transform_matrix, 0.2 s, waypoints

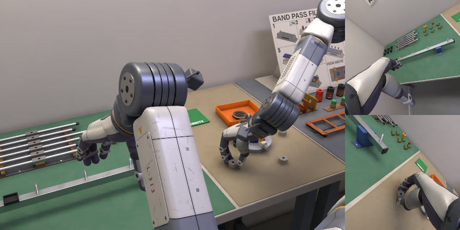R 478 43 18, 0 0 -100, 100 -9 0, 17, tips 15 31 125, 24 64 125, 7 63 125, -9 40 59, -21 40 54. L 438 446 241, 0 0 -100, -100 0 0, 96, tips 15 12 123, 21 -106 124, 4 -106 125, -13 -107 122, -28 -104 102. Base. Camera -7 771 665, 61 -62 -50, -72 -70 -1
right matrix: 0.093 0.996 0.004 0.478 0.996 -0.093 0.002 0.043 0.003 0.003 -1.000 0.018; gripper: 0.017; thumb: 0.015 0.031 0.125; index: 0.024 0.064 0.125; middle: 0.007 0.063 0.125; ring: -0.009 0.040 0.059; little: -0.021 0.040 0.054
left matrix: 0.000 -1.000 0.000 0.438 -1.000 0.000 0.000 0.446 0.000 0.000 -1.000 0.241; gripper: 0.096; thumb: 0.015 0.012 0.123; index: 0.021 -0.106 0.124; middle: 0.004 -0.106 0.125; ring: -0.013 -0.107 0.122; little: -0.028 -0.104 0.102
base: 0.000 0.000 0.000

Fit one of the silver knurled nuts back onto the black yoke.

right matrix: 0.067 0.998 0.004 0.479 0.998 -0.067 0.003 0.039 0.003 0.004 -1.000 0.043; gripper: 0.002; thumb: 0.015 0.041 0.122; index: 0.023 0.058 0.124; middle: 0.006 0.057 0.123; ring: -0.009 0.040 0.057; little: -0.021 0.041 0.053
